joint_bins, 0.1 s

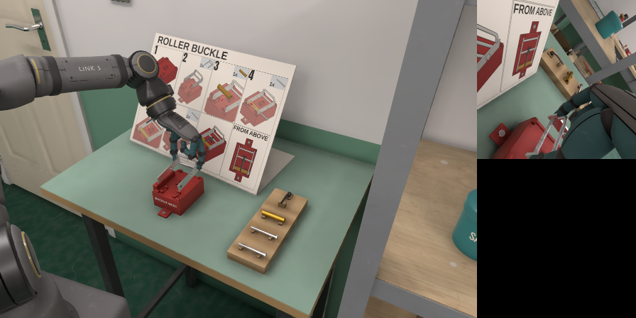R joints -52 57 -74 88 17 75 80, 483 -66 84, -10 2 -99, -18 -98 0, 33, tips 13 8 104, 13 71 105, 5 37 54. Torso joints 502. Base. Camera -126 -399 573, 77 27 -58, 33 -95 0

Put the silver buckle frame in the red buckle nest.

129 129 129 128 129 127 128 59 128 128 128 128 128 128 128 128 128 128 128 128 128
